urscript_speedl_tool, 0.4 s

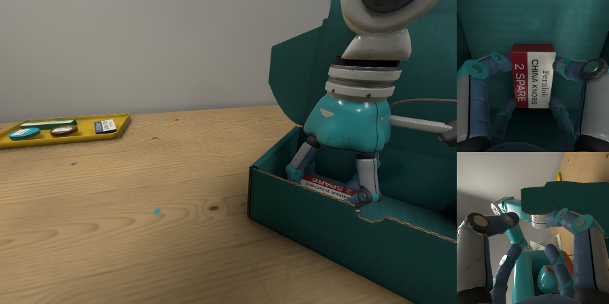R 358 -89 153, -82 10 57, -36 68 -64, 46, tips 0 -30 123, 29 0 124, 0 30 123, -29 0 123. L 132 172 209, 0 100 0, 18 0 -98, 57, tips 0 35 122, 35 0 122, 0 -36 122, -34 0 123. Base. Head 32 29. Camera 200, 0 48 88, 100 0 0

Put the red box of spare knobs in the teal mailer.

speedl(in_tool([0.000, 0.000, 0.000, 0.00, 0.00, 0.00]), a=5) # right
rq_move(162) # right
set_thumb([0.000, 0.000, 0.000]) # right
set_index([0.000, 0.000, 0.000]) # right
set_middle([0.000, 0.000, 0.000]) # right
set_ring([0.000, 0.000, 0.000]) # right
speedl(in_tool([0.000, 0.000, 0.000, 0.00, 0.00, 0.00]), a=5) # left
rq_move(135) # left
set_thumb([0.000, 0.040, 0.011]) # left
set_index([0.061, 0.000, 0.019]) # left
set_middle([0.000, -0.061, 0.019]) # left
set_ring([-0.060, 0.000, 0.019]) # left
set_base([0.000, 0.000, 0.000])
set_head([0.00, 0.00])
